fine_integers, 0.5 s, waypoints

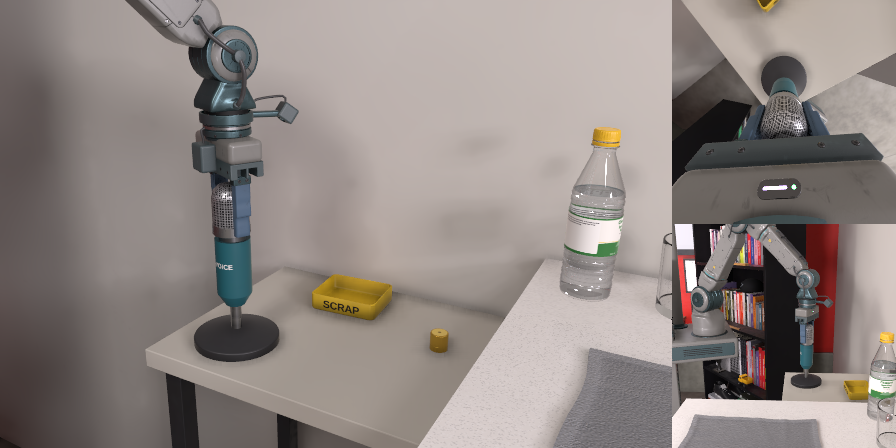R 397 -357 983, 0 0 -100, -73 -68 0, 51. Camera -397 -623 1260, 94 14 -32, 15 -99 1
39748,-35717,98319,28806,-12499,51,5089

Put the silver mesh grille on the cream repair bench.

39741,-35724,99319,28788,-12536,46,4512
